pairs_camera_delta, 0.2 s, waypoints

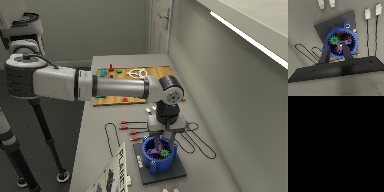R 67 165 703, -2 81 58, -99 7 -13, 36. Base. Camera 641, 2 -81 -59

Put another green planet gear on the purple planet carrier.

position x=-16 y=-35 z=+34 rotation rx=+0.1 ry=-2.8 rz=-2.1 | base forward=+0 left=+0 turn_left=+0.0
